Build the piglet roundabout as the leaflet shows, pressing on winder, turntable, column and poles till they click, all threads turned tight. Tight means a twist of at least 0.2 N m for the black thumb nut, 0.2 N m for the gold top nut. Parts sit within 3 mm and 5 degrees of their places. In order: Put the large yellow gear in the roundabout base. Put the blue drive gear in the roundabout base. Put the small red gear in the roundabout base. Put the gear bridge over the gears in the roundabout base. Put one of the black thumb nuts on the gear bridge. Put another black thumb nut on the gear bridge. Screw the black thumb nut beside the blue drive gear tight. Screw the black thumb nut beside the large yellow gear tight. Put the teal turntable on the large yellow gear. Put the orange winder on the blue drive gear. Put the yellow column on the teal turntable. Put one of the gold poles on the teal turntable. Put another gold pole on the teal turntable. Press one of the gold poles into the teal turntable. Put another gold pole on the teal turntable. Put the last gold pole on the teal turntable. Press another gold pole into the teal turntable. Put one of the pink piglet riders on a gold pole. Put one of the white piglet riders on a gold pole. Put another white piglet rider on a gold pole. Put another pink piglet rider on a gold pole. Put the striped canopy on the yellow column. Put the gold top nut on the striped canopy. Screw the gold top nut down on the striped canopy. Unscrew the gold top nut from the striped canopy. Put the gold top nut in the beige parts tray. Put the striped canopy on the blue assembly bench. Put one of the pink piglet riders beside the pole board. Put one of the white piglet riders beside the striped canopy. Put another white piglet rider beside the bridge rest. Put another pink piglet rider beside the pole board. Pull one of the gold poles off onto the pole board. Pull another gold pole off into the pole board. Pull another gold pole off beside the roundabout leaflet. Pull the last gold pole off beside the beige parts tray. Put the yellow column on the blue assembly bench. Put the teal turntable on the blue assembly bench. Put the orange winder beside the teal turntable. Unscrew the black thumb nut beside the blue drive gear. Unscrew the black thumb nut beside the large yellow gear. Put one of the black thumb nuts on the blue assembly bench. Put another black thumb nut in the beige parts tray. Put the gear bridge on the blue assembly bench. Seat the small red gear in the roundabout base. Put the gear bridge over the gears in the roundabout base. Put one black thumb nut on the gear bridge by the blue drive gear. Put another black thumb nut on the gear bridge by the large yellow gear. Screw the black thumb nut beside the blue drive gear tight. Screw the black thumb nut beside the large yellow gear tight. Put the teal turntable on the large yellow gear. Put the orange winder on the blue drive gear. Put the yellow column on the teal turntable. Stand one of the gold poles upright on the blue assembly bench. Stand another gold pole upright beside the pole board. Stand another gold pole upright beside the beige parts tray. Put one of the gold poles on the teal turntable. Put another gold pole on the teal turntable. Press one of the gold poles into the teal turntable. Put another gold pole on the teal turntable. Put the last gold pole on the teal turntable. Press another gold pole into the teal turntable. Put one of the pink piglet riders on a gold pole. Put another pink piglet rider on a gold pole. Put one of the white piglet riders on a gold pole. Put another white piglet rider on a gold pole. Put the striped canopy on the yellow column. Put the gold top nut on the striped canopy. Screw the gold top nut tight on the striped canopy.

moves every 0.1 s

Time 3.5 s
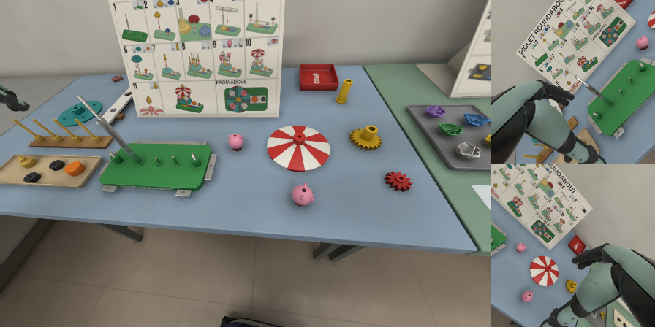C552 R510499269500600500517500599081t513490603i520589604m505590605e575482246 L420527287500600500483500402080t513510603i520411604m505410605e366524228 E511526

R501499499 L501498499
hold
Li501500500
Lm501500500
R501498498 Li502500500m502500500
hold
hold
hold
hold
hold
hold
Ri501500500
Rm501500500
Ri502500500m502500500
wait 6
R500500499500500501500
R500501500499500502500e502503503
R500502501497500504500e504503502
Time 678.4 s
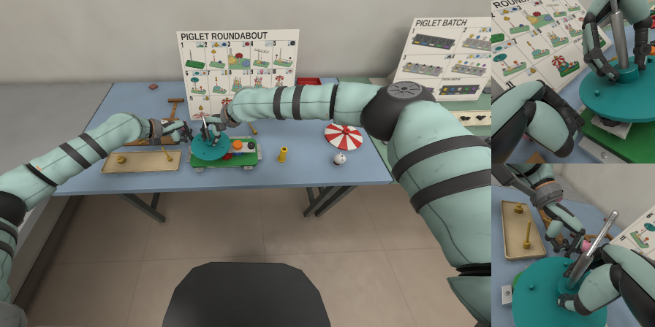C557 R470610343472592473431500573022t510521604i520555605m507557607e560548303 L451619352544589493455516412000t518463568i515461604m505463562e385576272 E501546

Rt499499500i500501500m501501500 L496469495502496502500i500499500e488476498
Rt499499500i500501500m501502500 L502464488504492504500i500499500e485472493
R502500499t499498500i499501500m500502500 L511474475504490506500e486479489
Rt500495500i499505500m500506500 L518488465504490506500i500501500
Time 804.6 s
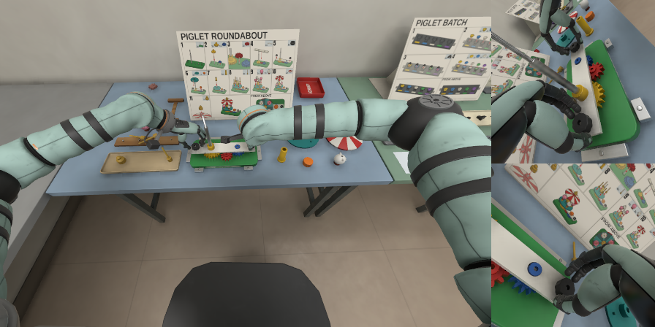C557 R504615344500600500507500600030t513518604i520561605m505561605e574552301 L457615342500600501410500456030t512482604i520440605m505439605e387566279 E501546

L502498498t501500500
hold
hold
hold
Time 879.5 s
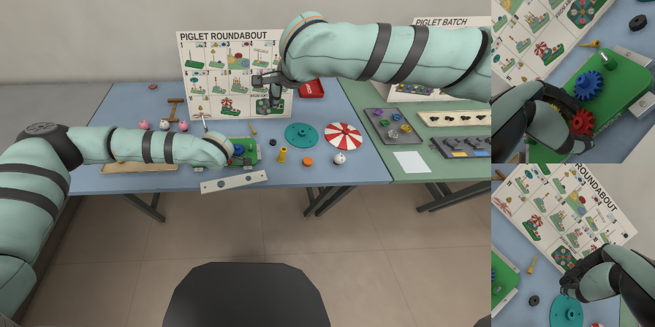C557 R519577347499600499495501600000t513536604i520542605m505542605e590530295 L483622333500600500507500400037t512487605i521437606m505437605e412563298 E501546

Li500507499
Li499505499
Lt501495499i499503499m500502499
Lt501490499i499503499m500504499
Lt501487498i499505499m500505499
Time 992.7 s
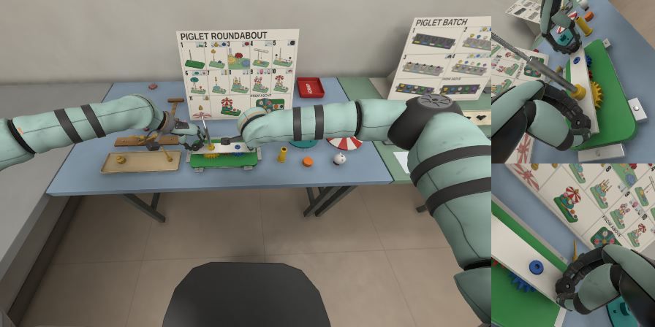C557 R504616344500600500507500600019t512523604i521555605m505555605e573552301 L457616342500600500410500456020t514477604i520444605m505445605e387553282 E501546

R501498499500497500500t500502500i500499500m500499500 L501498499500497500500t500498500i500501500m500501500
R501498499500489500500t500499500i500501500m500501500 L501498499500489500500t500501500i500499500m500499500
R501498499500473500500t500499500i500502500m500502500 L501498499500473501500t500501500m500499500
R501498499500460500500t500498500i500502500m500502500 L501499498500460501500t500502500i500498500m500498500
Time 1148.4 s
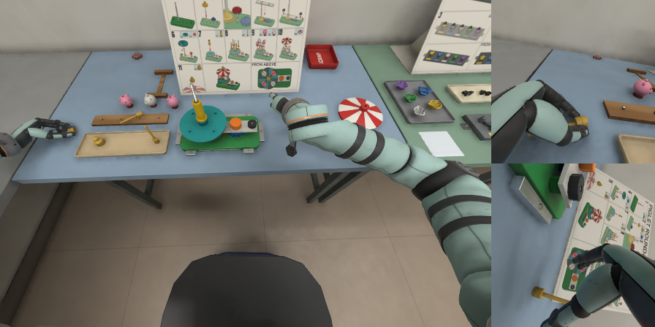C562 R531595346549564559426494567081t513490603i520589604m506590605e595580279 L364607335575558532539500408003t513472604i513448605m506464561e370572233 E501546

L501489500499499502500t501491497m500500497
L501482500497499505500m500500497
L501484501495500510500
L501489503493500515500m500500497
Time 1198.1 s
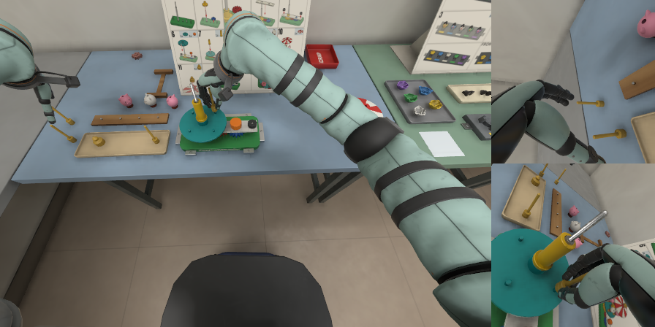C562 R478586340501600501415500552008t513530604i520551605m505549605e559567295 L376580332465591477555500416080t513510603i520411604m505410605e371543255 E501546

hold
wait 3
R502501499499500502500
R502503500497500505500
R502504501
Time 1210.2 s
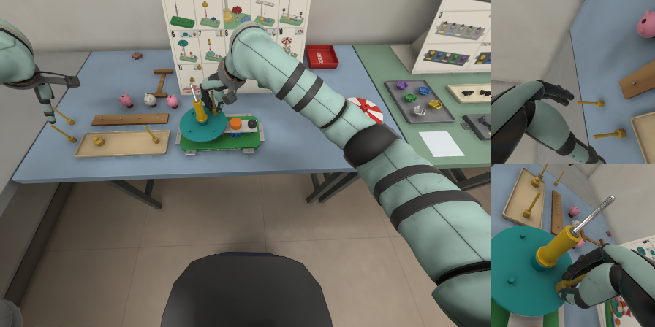C562 R478589341496600499415497552008t512530604i520551605m505549606e560570294 L376580332465591477555500416080t513510603i520411604m505410605e371544255 E501546

hold
hold
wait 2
R501499499t502509498i499494498m500498499 L498499497503496497500t500494501i500504501m500502500
Rt501504499i500497499m500499499 L495501495507491494500t500488501i500512501m500508500
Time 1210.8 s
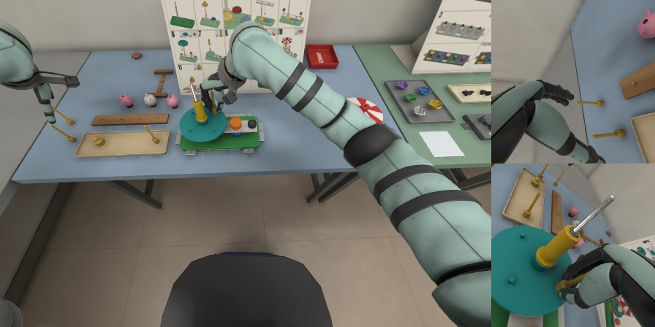C562 R478589341496600499415497552008t512530605i520551605m505549606e560570294 L376580332467592478557500418080t513509604i520412604m505410605e371543254 E501546

R501498499t500499500i500501500m500501500 L493502494508489493500t500485501i500516501m500512500
R501496499 L493502493508488492500t500487500i500514500m500512500
R501483499t500498500i499502500m500502500 L493502493509488492500t500488500i500513500m500512500
R502468499t500498500i500502500m500503500 L493503493509488492500t500487500i500513500m500512500
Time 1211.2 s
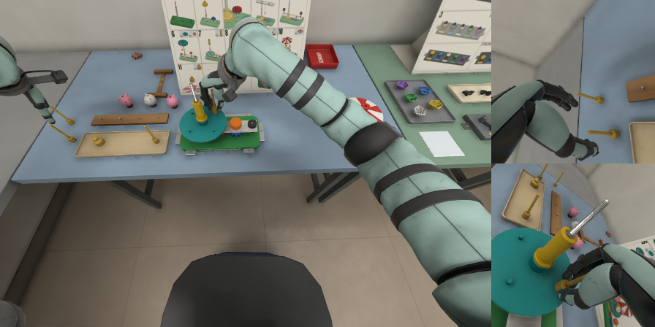C562 R478586340496600498415498552011t512528605i520553606m505551605e560568295 L373582330482597485571503429053t513493604i520430605m505424605e369540249 E501546

R503458499t500495500i500505500m500506500 L493503493509488492500t500492500i500511500m500512500
R505456499t500493500i500507500m500508500 L493502493509488492500t500494500i500505500m500512500
R517460499i500504500m500506500 L493502493508489492500t500497500i500503500m500505500
R529465499499500499500 L494502494507490493500t500497500i500501500m500505500
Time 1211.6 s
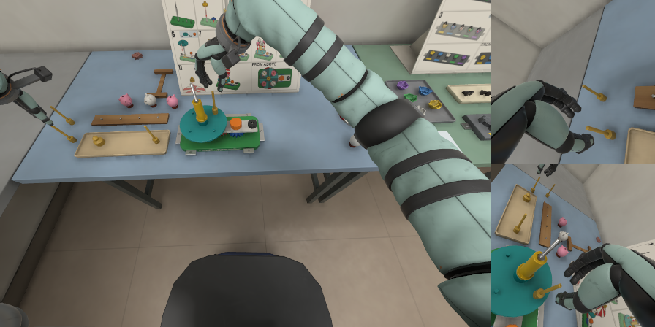C562 R482569341496600499415497552024t512522605i520559605m505558605e562558298 L370585328496600496582501443033t513484605i520439605m505438605e368536244 E501546

R535473499 L498500496t500500499m500501500
R533481499499500499500e518493499 L500499498501498499500t500495499i500503500m500504499
R520489499 Lt500499500i500501500m500501500
Lt500496500i500502500m500502500
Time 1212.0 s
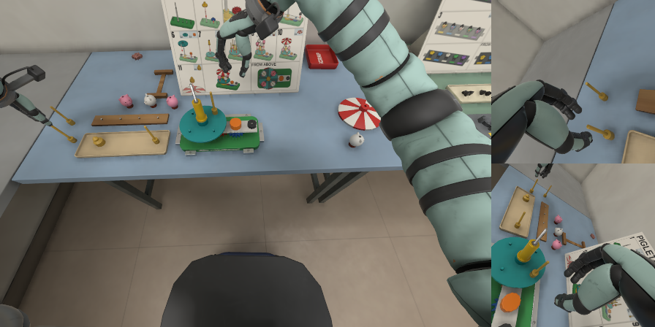C562 R494561341497600498415499552026t512520605i520559605m505559605e569554298 L369585327500600500586500448027t513481604i520442605m505441605e367534242 E501546

Lt500500501i500499500m500499500
R501499499
L501497498
Li500499500
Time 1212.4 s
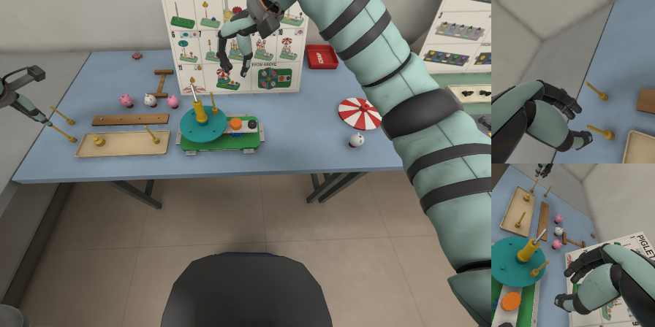C562 R494561341498600497415499552026t512520605i520559605m505559605e570554298 L369586327500600500585500448028t513481605i520441605m505440605e368534242 E501546

R502498499
R502499499
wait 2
L501498499
hold
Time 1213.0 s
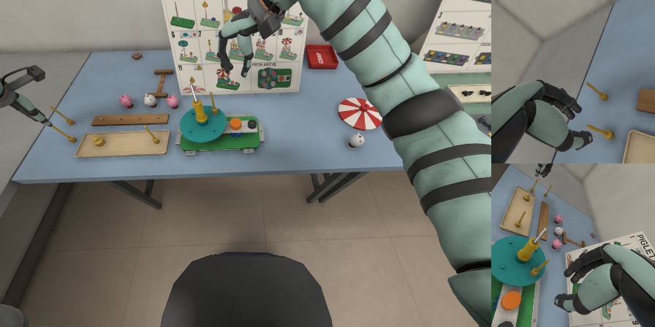C562 R494561341498600497415499552026t512520605i520559605m505559605e570554298 L369586327500600500585500448028t513481605i520440605m505440605e368534242 E501546

L501504498
L501513498501501500500
L501520499
L501524498
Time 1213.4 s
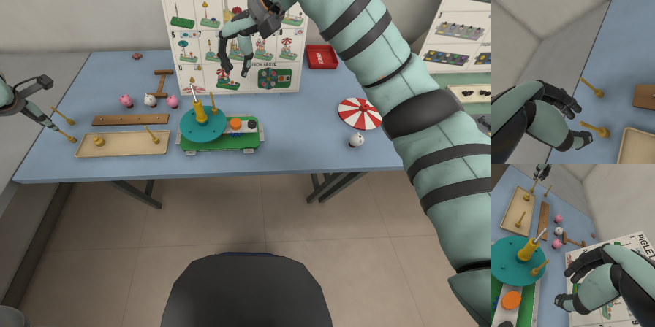C562 R494561341498600497415499552026t512520605i520559605m505559605e570554298 L369591327500600500585500447028t513481605i520440605m505440605e367537242 E501546

L501525498
L501525499
L501521499
L501516498
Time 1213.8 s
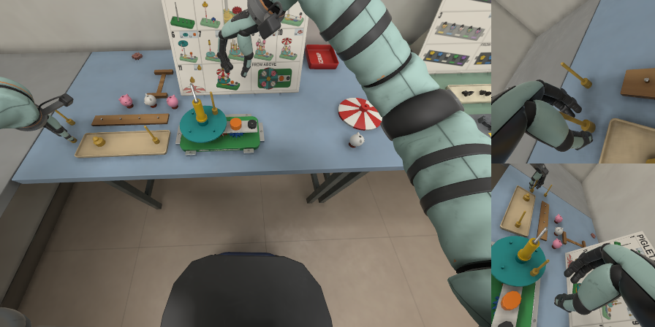C562 R494561341498600497415499552026t512520605i520559605m505559605e570554297 L369603327500600500585500447028t513481605i520440605m505440605e367543243 E501546

L501510498
hold
hold
hold
Lt500494499i500505500m500504500
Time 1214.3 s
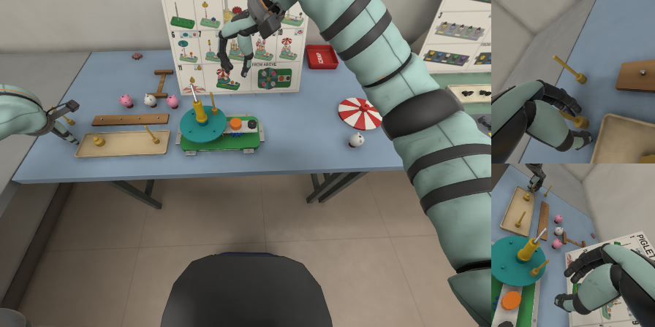C562 R494561341498600497415499552026t512520605i520559605m505559605e570554298 L369606327500600500585500447028t513481605i520440605m505440605e367544244 E501546

hold
Lt500494500i500505500m500504500
Li500505500m500504500
Lt500497500i500505500m500504500
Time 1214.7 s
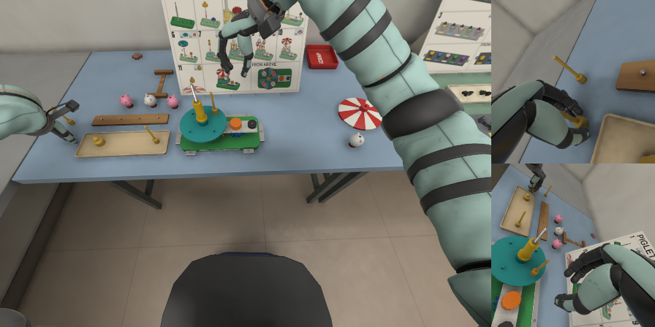C562 R494561341498600497415499552026t512520605i520559605m505559605e570554298 L369606327500600500585500447017t513475605i520446605m505444605e367544244 E501546

Lt500496500i500505500m500504500
Lt500495500i500505500m500504500
Lm500504500
Lt500501500i500500499m500504501
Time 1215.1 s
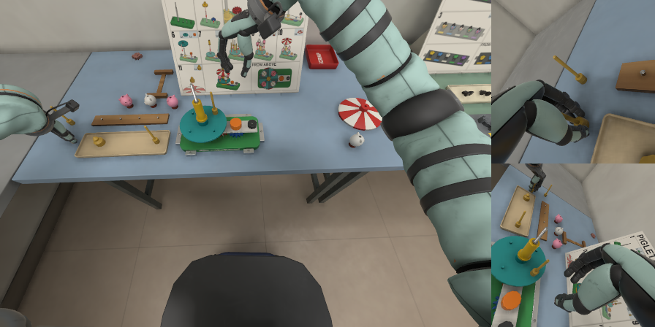C562 R494561341498600497415499552026t512520605i520559605m505559605e570554298 L369606327500600500585500447010t513472605i520450606m505449605e367544244 E501546

Lt500497499i499503499m500501500
Lt501492498i499504499m500501499
Lt501489497i499505499m500502498
L501491499
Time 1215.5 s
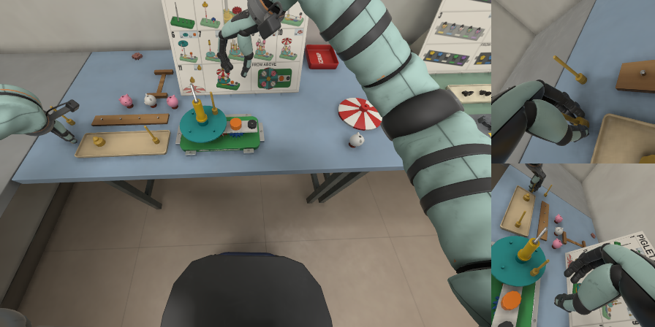C562 R494561341498600497415499552026t512520605i520559605m505559605e570554298 L369606327500600500585500447009t513472605i520450606m505449605e367544244 E501546

L501479499i499506498m500503498
L512474499500503500500m500504498
L532477498500508500500
L545481497500511500500t501491497
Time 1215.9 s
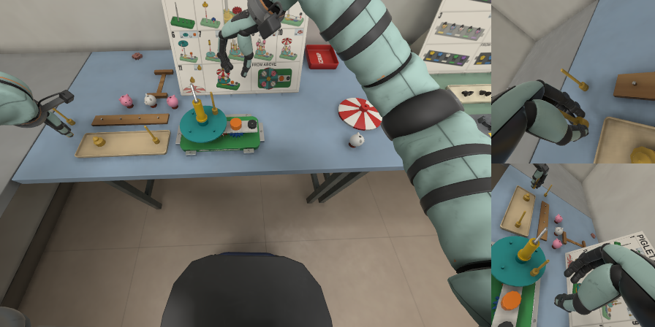C562 R494561341498600497415499552026t512520605i520559605m505559605e570554298 L376597327500600501582500443008t512471605i520451606m505449605e367540243 E501546

L549484498500512500500t501490497
L551486498500512500500t501489496i499507498m500505498
L551487498500512500500
L551486498500512499500
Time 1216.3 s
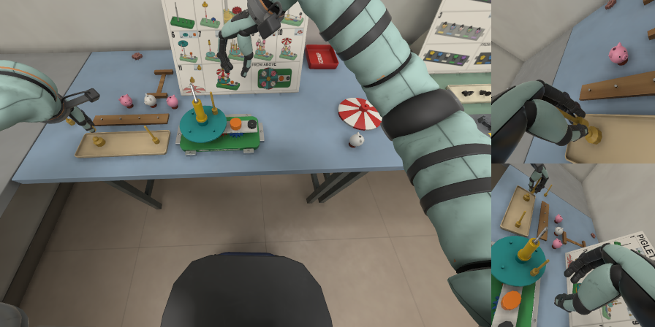C562 R494561341498600497415500552026t512520605i520559605m505559605e570554298 L397591326499600501570501429008t512471604i521451606m506449605e369543248 E501546

L551486498500512499500t502489497m499505498
L551486497499513500500
L551486497499513500500
L551486498500512499500
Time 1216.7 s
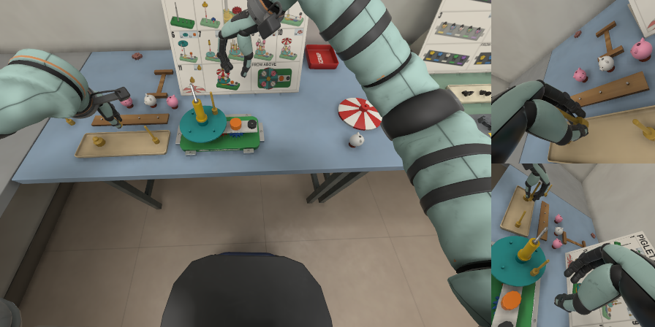C562 R494561341498600497415500552026t512520605i520559605m505559605e570554298 L419586325499600500555501417007t512471604i521451606m505449605e373547259 E501546

L551486498500512499500
R501498498 L551488498500512500500
L551491498500512500500
L551496497500513499500
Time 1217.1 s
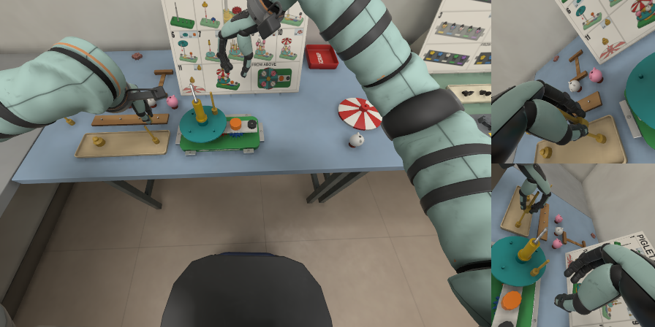C562 R494561340498600497415500552026t512520605i520559605m505559605e570554297 L442581325499600500539501408007t512471605i521451606m505449605e383549274 E501546

L551501497500513499500
L544507498500510499500e528517525
R501498499 L530511498500507499500e521520515
L517510498500504499500
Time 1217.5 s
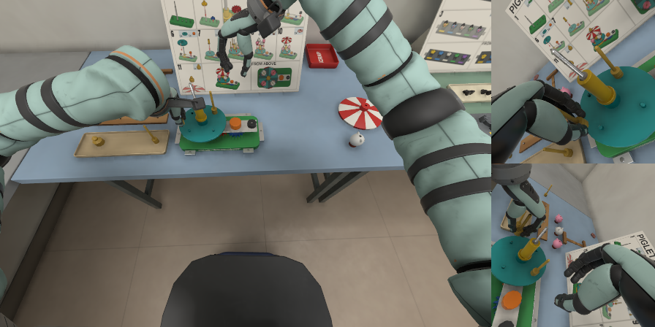C562 R494560340498600497415499552026t512520605i520559605m505559605e569553297 L460584324500600500524500403007t513471605i521451606m505449605e394554284 E501546

L506504498
hold
hold
hold
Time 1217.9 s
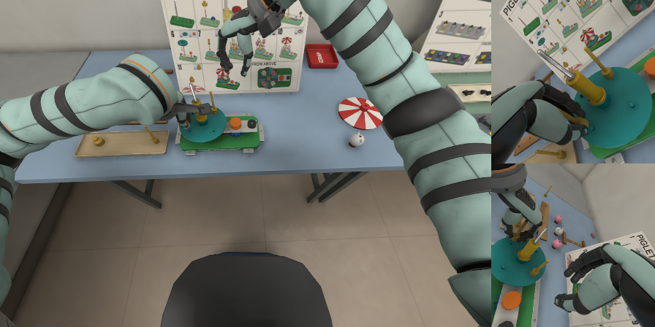C562 R494560340498600497415499552026t512520605i520559605m505559605e570553297 L461586324501600500523500403007t513471605i521451606m505449605e395556284 E501546

L501499499501500499500
L501499498502500497500
L501500497502500496500
L501500497502500496500
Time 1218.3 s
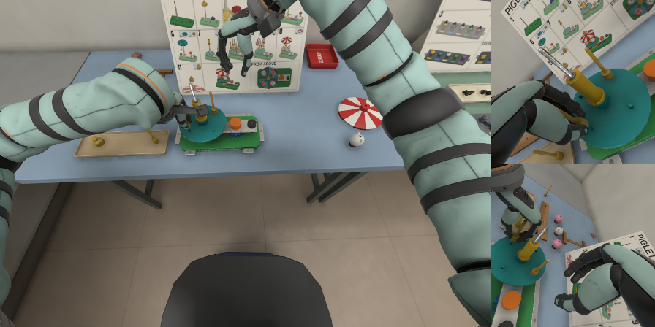C562 R494560340498600497415499552026t512520605i520559605m505559605e569553297 L462586323504600502523501403007t513471605i521451606m505449605e393558283 E501546

L501502497
L501504498t503489496i498507497
L501504499
L500504499
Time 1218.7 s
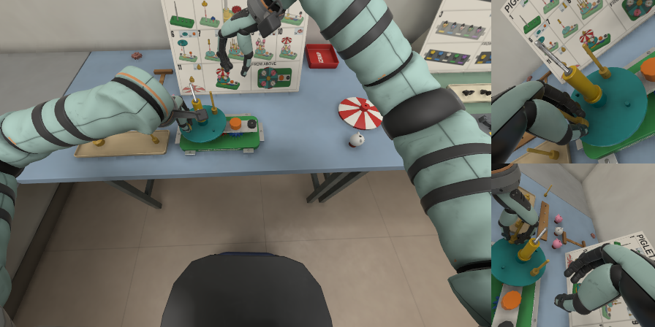C562 R494560340498600497415499552026t512520605i520559605m505559605e569553297 L462588323507600503523502403007t513471604i521452605m505450605e393560282 E501546

L500503499
L501503499
hold
hold
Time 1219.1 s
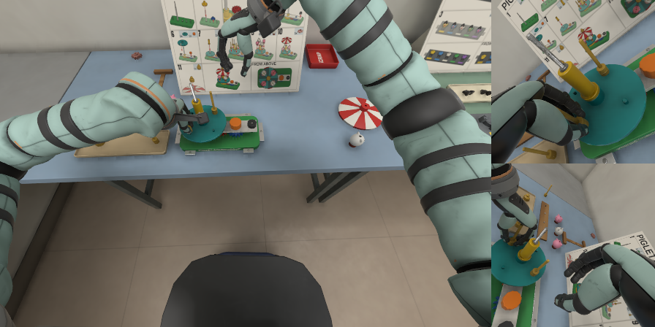C562 R494560340498600497415499552026t512520605i520559605m505559605e570553297 L462590323506600503523502403007t513471604i521452605m505450605e393561281 E501546

hold
R490503498500495500500t500498500i500501500m500501500
R479507497501490499500
R471510497502487499500
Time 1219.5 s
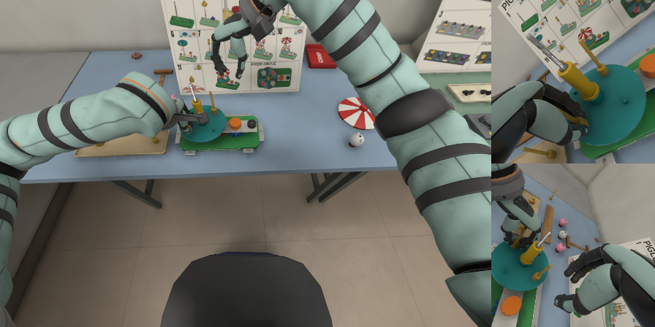C562 R489562340499600498411500546028t512519605i520559605m505560605e565554298 L462590323506600503523502403007t513471604i521452605m505450605e393561281 E501546

R468512497502486499500
R475514497502488499500
R484514498502492500500
R493508498
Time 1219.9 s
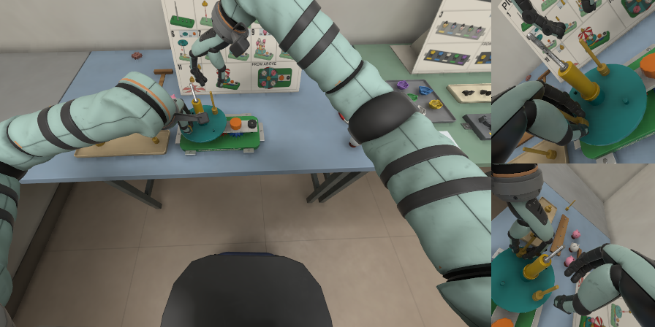C562 R478569340500600500404500529029t512519605i520559606m505560605e555556298 L462590323506600503523502403007t513471604i521451605m505450605e393561281 E501546

Lt501489497
R501499499500500500500
hold
R501498498
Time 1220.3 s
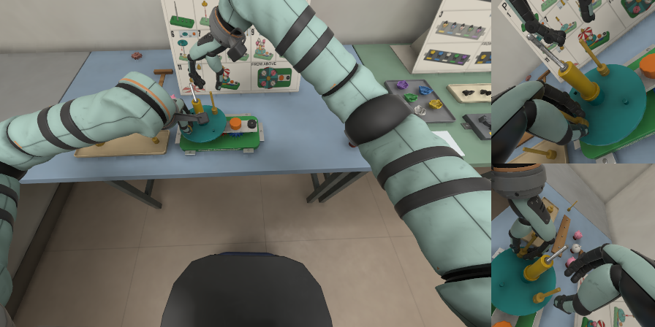C562 R478570340500600500404500529029t512519605i520559606m505560605e555557298 L462590323506600503523502403007t513471605i521452605m505450605e393561281 E501546

hold
R502500499
R501508500
R500517499
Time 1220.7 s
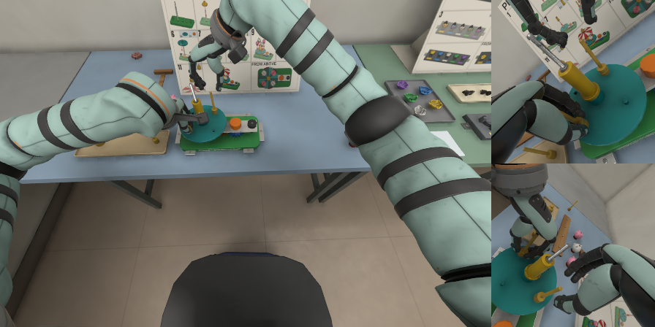C562 R478572340500600500404500529029t512519605i520559606m505560605e555558297 L462590323506600503523502403007t513471605i521452605m505450605e393561281 E501546

R500522499500500501500
R501524499
R501525498
R500524498
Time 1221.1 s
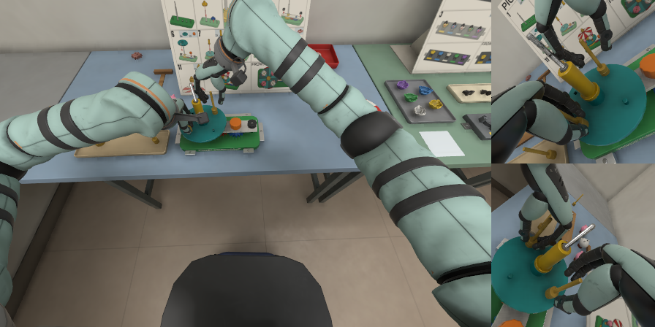C562 R478583340500600500404500529029t512519605i520559606m505560605e556565296 L462590323506600503523502403007t513471605i521452605m505450605e393561281 E501546

R501519499
R501513499
R501506499
hold
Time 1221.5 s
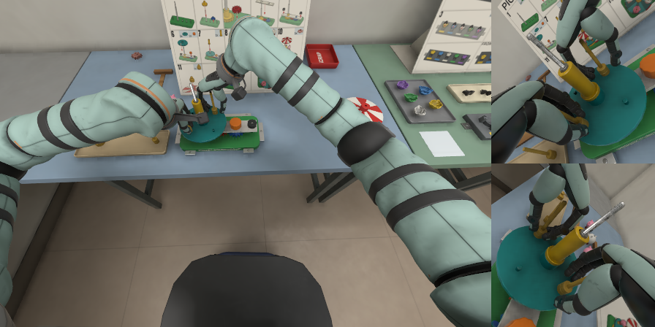C562 R478590340500600500404500529029t512519605i520559606m505560605e556569294 L462590323506600503523502403007t513471605i521452605m505450605e393561281 E501546

hold
hold
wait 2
R500498499
hold
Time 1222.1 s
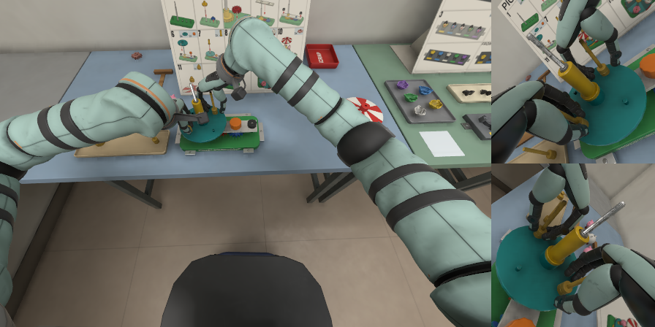C562 R477589340500600500404500529029t512519605i520559606m505560605e556569294 L462590323506600503523502403007t513471605i521452605m505450605e393561281 E501546

hold
R501498499
hold
Rt501504500i500496500m500497500 Lt501486495i497508497m500505498
Rt501506500i500494500m500494500 Lt502479491i497512495m500509496
Rt501506500 Lt503476490i497513495m500510496
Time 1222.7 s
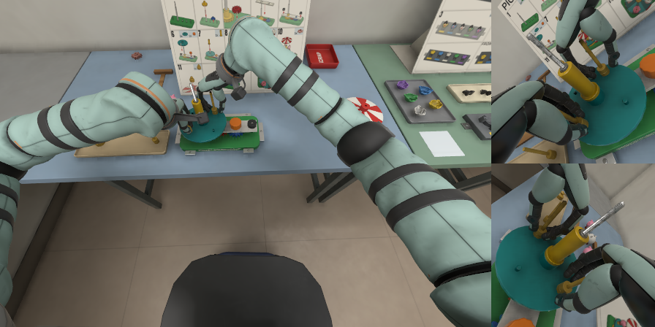C562 R477589340500600500404500529021t513522605i520555606m505556606e556569294 L462590323506600503523502403007t513470604i520452605m505450605e393561281 E501546

Rt500505500i500494500m500494500 Lt503476490
Rt500505500i500494500m500494500 Lt503477490m500511495
Rt500505500i500494500m500494500
Rt500505500i500494500m500494500
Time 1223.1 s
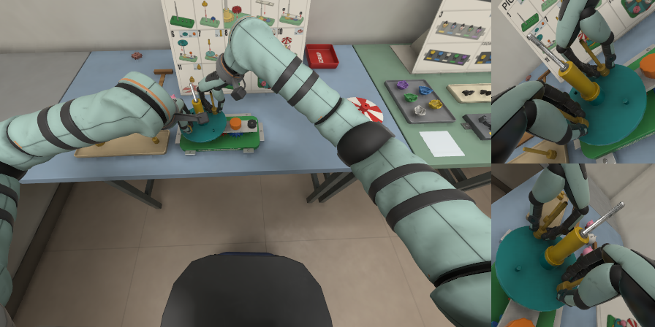C562 R477589340500600500404500529011t513527605i520549606m506550606e556569294 L462590323506600503523502403006t512470604i521452605m506449605e393561282 E501546

Rt500500499i500494499m500499499
Rt500507498i499497499m500496498 Lt503480491i497512495m498509495
Rt501517494i498494497m499493496 Lt503484493i497510496m499508496
Rt502524491i497492496m499489495 Lt503484494
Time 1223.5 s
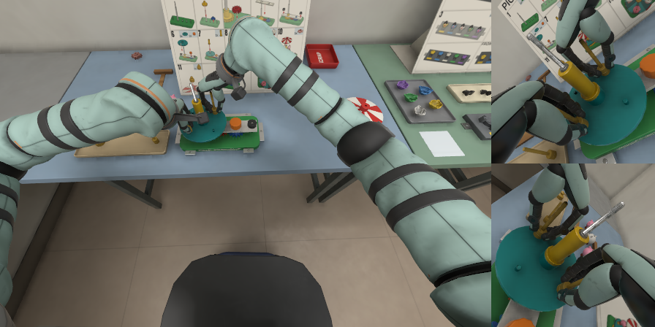C562 R477589340500600500404500529008t513528605i520547605m505549605e556569294 L462590323506600503523502403007t512470604i521452605m506450605e393561281 E501546

Rt502519493i498493497m499491496
Ri498492497
Rt502517494 L501499499
R501500499 L501501499
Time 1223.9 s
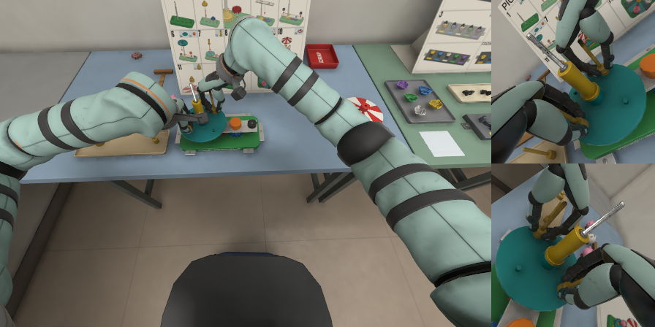C562 R477589340500600500404500529007t513529604i519548605m505550606e556569294 L462590323506600503523502403007t513471604i520452605m506450604e393561282 E501546

R501502499 L501502498
R501504499 L501504498t503481493m499508497
R501505499t501519492i499490496m500490495 L500506499t503479491i497511495m499509496
R501506499t502521492i498489496m500489495 L500507499500500500500t504477490i497513495m499510495
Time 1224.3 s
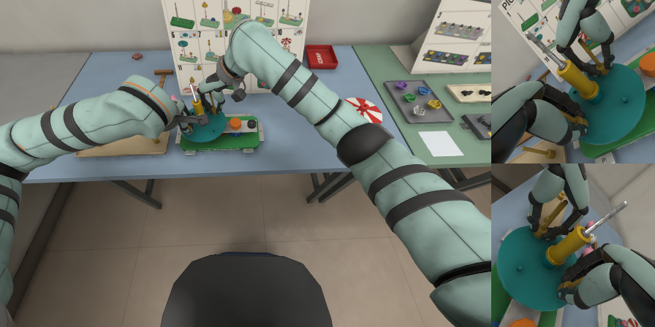C562 R477590340499600500404499529006t513529604i520547605m505550605e556570295 L462591324506600504523503403007t513470604i520452605m506449604e393562282 E501546

R500507500t502523490i498489495m500488494 L500507500t504476490m499511495
Rm499487494 Lt504477490
R501503500m499487494 L500503499t503477490i497512495m499511496
R501500500t502523490 L500500499
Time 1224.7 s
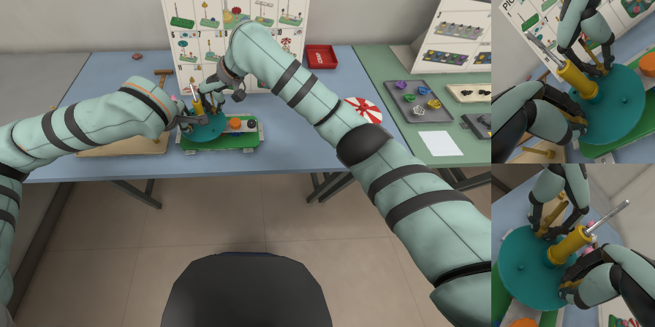C562 R477590340499600500404499529005t513530604i520546605m504550605e556570295 L462591324506600504523503403006t513470604i521452605m505449604e393563282 E501546

R500497500 L500498500
R500495500 L500496499
R500494499 L500495499
R501494499 L500495499
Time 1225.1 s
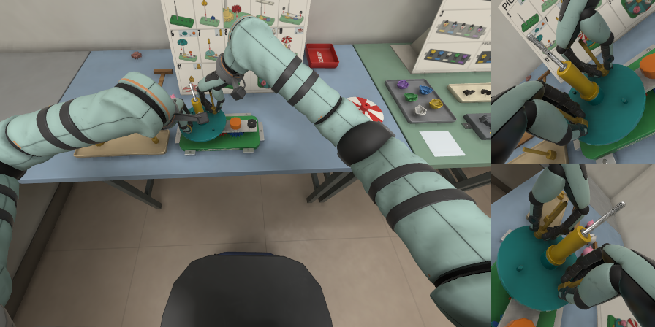C562 R477589340500600500404500529006t513530604i520546605m504549605e556569294 L462590323506600504523502403006t512470604i520452605m505450605e393561281 E501546

hold
hold
R500499499 L501500498
R500500499 L501501498
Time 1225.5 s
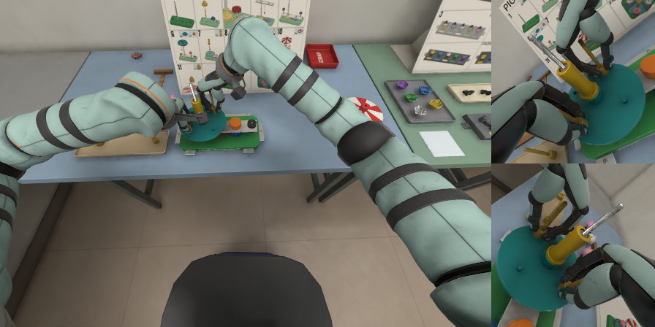C562 R477589340500600500404500529006t513530604i520546605m504550605e556569294 L462590323506600504523502403006t512470604i520452605m505450605e393561281 E501546

R501501499t501520492i498492497m500488495 L500502499
Rt501516494i498493498m501490496
R501499499
Rt501517494i498492497m500489495
